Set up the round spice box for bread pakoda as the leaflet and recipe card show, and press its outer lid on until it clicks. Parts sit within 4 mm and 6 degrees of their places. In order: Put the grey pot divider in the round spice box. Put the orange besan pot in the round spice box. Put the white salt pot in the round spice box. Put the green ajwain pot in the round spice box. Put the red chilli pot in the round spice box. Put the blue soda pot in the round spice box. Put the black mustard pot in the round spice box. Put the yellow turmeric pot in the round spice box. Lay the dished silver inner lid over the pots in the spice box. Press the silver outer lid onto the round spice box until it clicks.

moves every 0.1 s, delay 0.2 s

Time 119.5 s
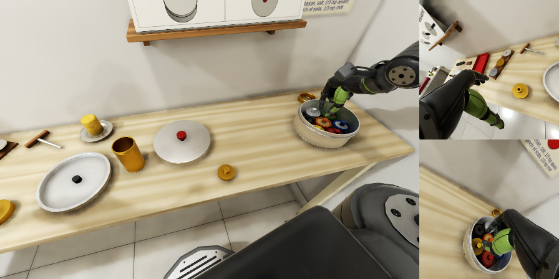C548 R585574357500600505497495600009t515529624i515564626m507543574r490540566l479539560e629543273 L368559268496600503581504442096t515512623i521394624m504394625r487393622l472396602e379545184

R444488505500493500500i500507500
R443491502500492500500
R443493500500491501500
R443495497500490501500
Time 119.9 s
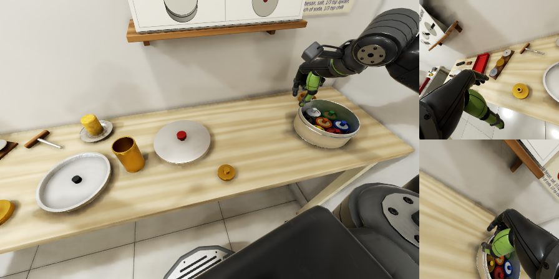C548 R565568359500600504488496599019t515523624i515571626m507543574r490540566l479539560e626543288 L368559268496600503581504442096t515512623i521394624m504394625r487393622l472396602e380545184

R443496496500490500500
R443496494500490500500e467503547 Le500500500
R444497492500489500500
R445498489500488500500
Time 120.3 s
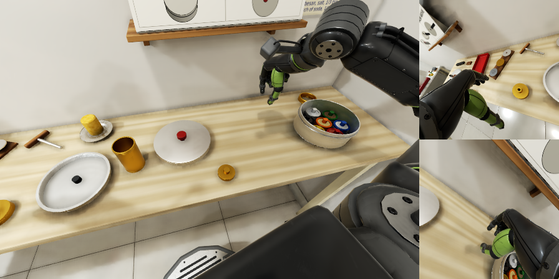C548 R537566357499600504472496596021t515522624i515572626m507543574r490540566l479539560e612547314 L368559268496600502581504442096t515512623i521394624m504394625r487393622l472396602e380545184

R445499487499488500500
R445500485500489500500
R446500483500489501500
R446500481500488501500e455496524
